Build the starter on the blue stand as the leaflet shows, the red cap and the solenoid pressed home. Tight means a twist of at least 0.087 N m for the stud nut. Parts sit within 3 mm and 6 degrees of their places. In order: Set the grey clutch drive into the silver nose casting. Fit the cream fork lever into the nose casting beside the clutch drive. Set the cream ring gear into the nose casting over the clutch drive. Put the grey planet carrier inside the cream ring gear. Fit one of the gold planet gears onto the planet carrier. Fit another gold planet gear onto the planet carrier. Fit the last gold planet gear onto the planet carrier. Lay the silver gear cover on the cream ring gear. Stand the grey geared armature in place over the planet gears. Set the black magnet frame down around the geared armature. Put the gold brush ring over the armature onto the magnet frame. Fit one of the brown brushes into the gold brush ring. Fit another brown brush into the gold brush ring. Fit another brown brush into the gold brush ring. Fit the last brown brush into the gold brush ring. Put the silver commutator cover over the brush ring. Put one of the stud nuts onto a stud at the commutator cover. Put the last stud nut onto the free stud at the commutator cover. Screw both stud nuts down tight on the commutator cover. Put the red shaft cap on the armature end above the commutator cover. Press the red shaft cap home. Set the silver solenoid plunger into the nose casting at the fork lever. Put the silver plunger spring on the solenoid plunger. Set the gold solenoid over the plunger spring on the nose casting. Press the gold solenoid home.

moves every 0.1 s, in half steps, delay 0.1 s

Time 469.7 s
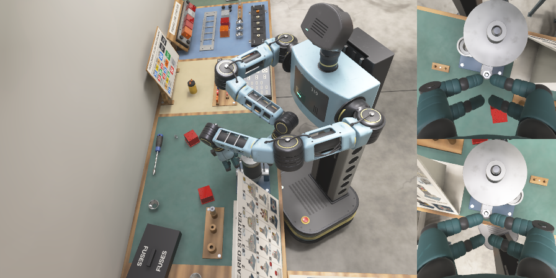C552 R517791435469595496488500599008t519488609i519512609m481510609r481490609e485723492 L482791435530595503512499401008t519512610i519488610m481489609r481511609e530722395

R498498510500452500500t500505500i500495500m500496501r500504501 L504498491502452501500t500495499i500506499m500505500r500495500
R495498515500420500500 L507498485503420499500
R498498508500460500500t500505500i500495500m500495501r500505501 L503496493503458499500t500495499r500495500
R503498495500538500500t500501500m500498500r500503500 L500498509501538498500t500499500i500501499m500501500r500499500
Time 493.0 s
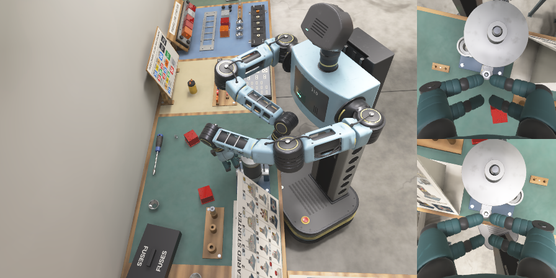C552 R517791435469595496488500599007t519488609i519512609m481510608r481489608e485723493 L482791435531595503512500401007t519511609i519489609m481489609r481511609e530723395

R499500513500428500500 L504500491500446500500
R497500516500410500500t500505500i500495500m500495500r500505500 L505500489500434500500i500505500m500505500r500495500
R498498514500428500500t500503500i500499500m500498500 L506498492500448500500t500499500i500501500
Rt500502498i500495496m500497497r500503497 Lt500495495i500509493m500508493r500493494
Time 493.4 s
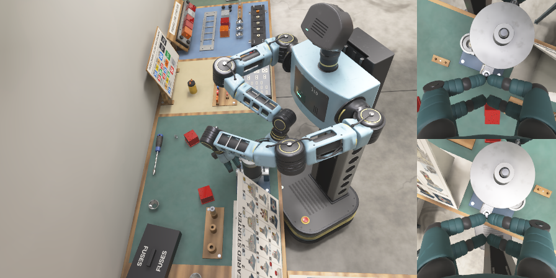C552 R516791436471595488462500593001t519492609i519509610m481507609r481493609e483722497 L482791434529595509532500405001t519508609i519491610m481493609r481507609e531723391

R501500503500488500500t500504497i500493495m500495496r500505496 L503500499500492500500t500491492i500514488m500512488r500488489
R502500501500502500500m500494496r500505496 L502500501500502500500i500513488m500511489
R503500499500508500500t500505496i500492495m500494496r500505496 L501500503500506500500t500490492i500514488m500512490
R503500499500510500500m500494496r500506496 L501500503500508500500i500515488r500488491
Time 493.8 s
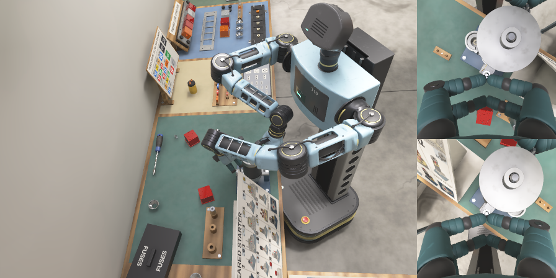C552 R516791436474595484448500585000t519492609i519509609m481506608r481494608e481721500 L482791434528595513542500409000t519508609i519492609m481495607r481505607e532723389

R503500499500510500500t500506496i500491494m500494496 L501498503500510500500i500514489m500511492r500489492
R503500499500510500500m500493495r500507495 L501500503500510500500t500492494i500512491m500509494r500491494
R503500499500510500500t500506495i500490493 L501500503499510502500t500491493i500513489m500510492r500490492
R503500499500510500500t500507495i500489492m500492494r500508494 L501500503499510502500t500490492i500515487m500512490r500488490
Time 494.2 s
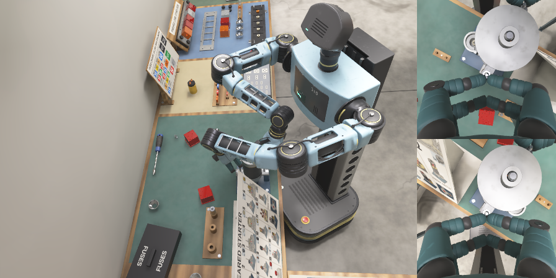C552 R516791436473595486453500588000t519492609i519509610m481505608r481494608e482722499 L482791434529595511537500407000t519508609i519492609m481495608r481505608e531723390

R503500499500510500500 L501500503500512500500t500488490i500517485m500514487r500486488
R503500499500510500500t500508494i500488491m500491493r500509493 L501500503500512500500i500518484m500515486r500486487
R503500499500510500500 L501500503500512500500t500487489i500518483r500485486
R503500499500512500500 L501500503500512500500
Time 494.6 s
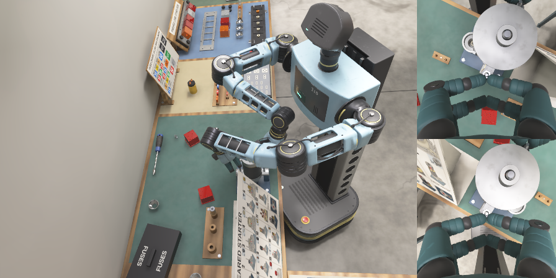C552 R516791436472595487457500590000t519492609i519509610m481505608r481494608e482722498 L482791434529595510532500405000t519508609i519492609m481495608r481505607e531723391

R503500499500512500500 L501500503500512500500i500519482m500516485
R503500499500512500500i500487490m500490492 L501500503500512500500t500486488i500519481m500516484r500484485
R503500499500512500500 L501500503500512500500r500484484
R503500499500512500500r500510493 L503500503500512500500t500486487i500520480m500517483
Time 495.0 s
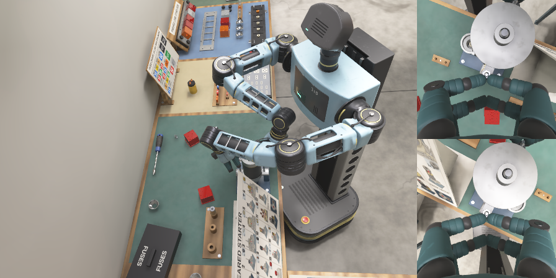C552 R517791436471595489463500593000t519492609i519509609m481505608r481494608e483722497 L482791435530595508527500404000t519508609i519492609m481496608r481505607e531724393

R503500499500512500500 L503500503500514500500
R503500499498512499500t500509493r500511492 L503500503500514500500t500485486i500521479m500517482r500483483
R503500499498512499500t500510491i500484487m500487489r500513489 L503500503499514502500
R503500499500514500500t500511491i500483486m500486488r500514488 L503500503499514502500i500521477m500518480r500482481
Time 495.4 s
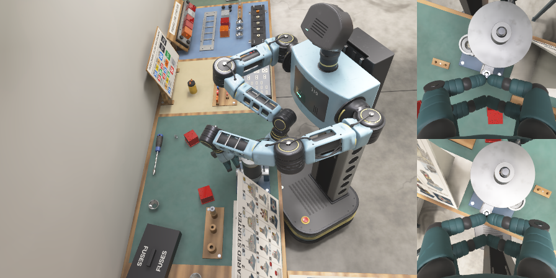C552 R517791435471595491469500595000t519492609i519509609m481505608r481495608e483722496 L482791435531595506520500402000t519508609i519492609m481496608r481505607e530724394

R503500499500514500500t500512490i500483485m500486487 L503500503501514503500
R503500499500514500500i500482485r500514487 L503500503502514501500
R503500499500512500500t500512489i500482484m500485486r500515486 L503500503500514500500
R503500499500510500500t500513489i500481483 L503500503500512500500
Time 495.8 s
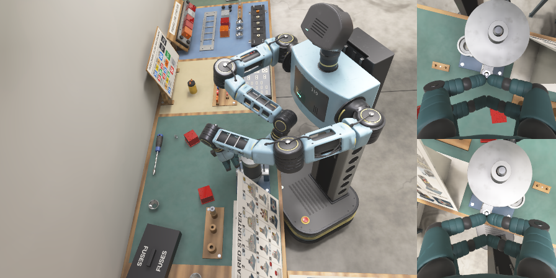C552 R517791435470595493476500597000t519492609i519508610m481505608r481495608e484723495 L482791435530595504513500401000t519508609i519492609m481496607r481505607e530724395

Rt500513488m500484485r500515485
Ri500481482m500484484r500516485
hold
Rt500514487i500480481m500483483r500517484
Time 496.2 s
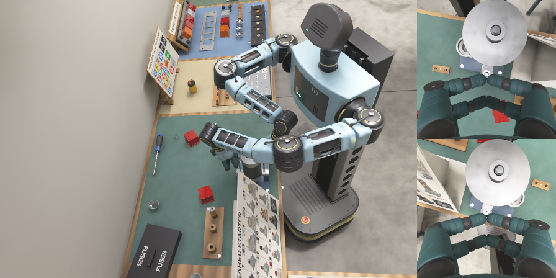C552 R517791435470595494480500598000t519492609i519508610m481505608r481495608e484723494 L482791435531595502508500400000t519508609i519492609m481496607r481505607e530724396

hold
R502500501500502500500i500479479m500482482r500517482
R503500499500512500500 L504500502500508500500
R502500496500524500500t500515486i500478478m500482481r500518482 L503500503500514500500
R503500495500532500500 L502500505500520500500
R503500495500534500500t500516485i500478477m500481480r500518481 L502500505500522500500
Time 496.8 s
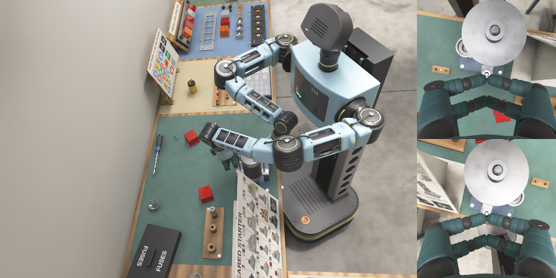C552 R517791435470595496485500599000t519492609i519508610m481505608r481495608e485723493 L482791436531595502506500400000t519508609i519492609m481496607r481505607e529724396

R503500495500528500500 L503500503499518502500
R502500496500520500500t500515486i500479479m500482482r500517482 L503500503499514502500
Ri500478478m500482481r500518482
Rt500515485i500478477m500481480r500518481
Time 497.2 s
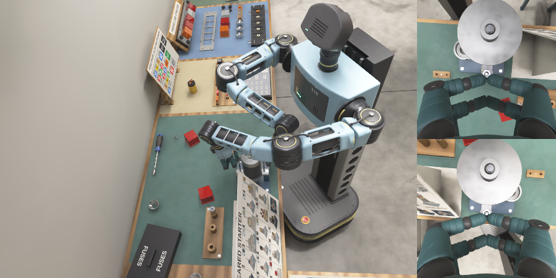C552 R517791434469595501501499600000t519492609i519508610m481504608r481495608e486724490 L481791436531595498496499400000t519508609i519492609m481496607r481505607e529724398

hold
hold
R503500499497512501500
R502500496497524501500 Lt500484485m500518481
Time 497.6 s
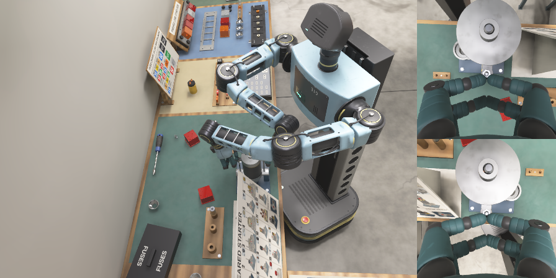C552 R517791434470595502503499600000t519492609i519508610m481504608r481495608e486724490 L481791436531595498494499400000t519509609i519492609m481496607r481505607e529724398

R503500495500532500500
R501498494500534500500t500514487i500480481m500484484r500516484
R502498496500528500500t500511490i500484486m500487488r500513489
R501500498500520500500t500508493i500487490m500491492r500509493
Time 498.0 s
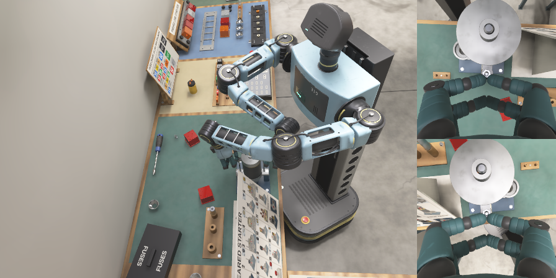C552 R517791433470595506519500598000t519492609i519508610m481505608r481495608e487725488 L481791436531595498494499400000t519508609i519492609m481496607r481505607e529724398

hold
Rt500510492i500485488m500488490r500511491
Rt500511490i500483486m500486488r500513488
Rt500513489i500482484m500484486r500515486
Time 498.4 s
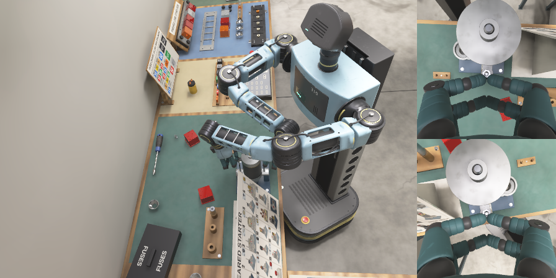C552 R517791433471595508526499597000t519492609i519508610m481505608r481495608e487726488 L481791436531595498494499400000t519508609i519492609m481496607r481505607e529724398

Rt500514487i500480481m500483483r500517484
Rt500515486i500478478m500482481r500518481
R502498501500506500500t500516485i500478477m500481480r500519480
R501498498500518500500
R500498496500528500500
R500500496497534501500
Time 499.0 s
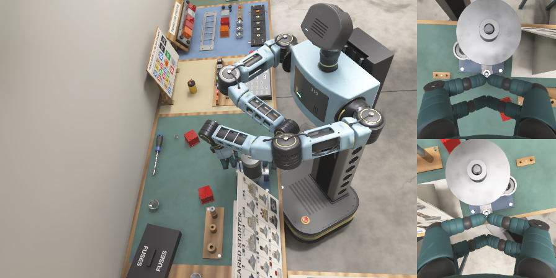C552 R517791432471595509528499596000t519492609i519508610m481505608r481495608e488726487 L481791436531595498494499400000t519508609i519492609m481496607r481505607e529724398

R500500496497532501500t500515486i500479479m500482482r500517482
R501498498499524502500t500513488i500480482m500484484r500516485
R501498498500514500500t500514487i500480481r500516484
Rt500515486i500479478m500482481r500518482
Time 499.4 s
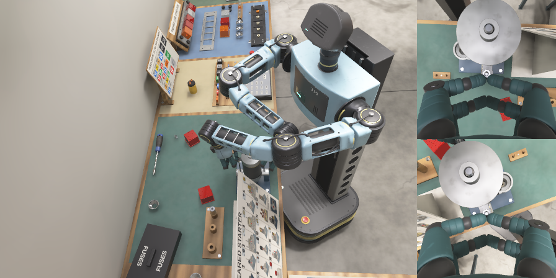C552 R516791432473595514544500590000t519492609i519508610m481505608r481495608e489727486 L481791436531595498494499400000t519508609i519492609m481496607r481505607e529724398

Rt500516485i500478477m500481480r500518481
hold
hold
R501500498499512502500
R501500498499524502500
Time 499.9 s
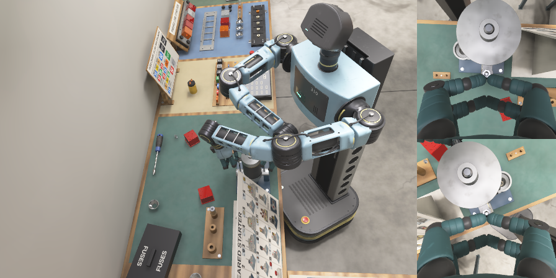C552 R516791432473595515546499589000t519492609i519508610m481505608r481495608e489727486 L481791436531595498494499400000t519508609i519492609m481496607r481505607e529724398

R500500496500534500500
R500498496500536500500
R499498497500528500500
R501498498500520500500
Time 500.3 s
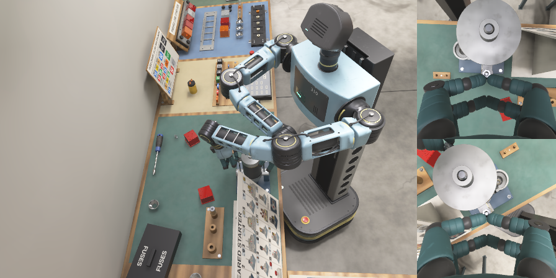C552 R516791431475595519559499581000t519492609i519508610m481505608r481495608e489728485 L481791436531595498494499400000t519508609i519492609m481496607r481505607e529724398

hold
hold
hold
Lt500484484i500521478
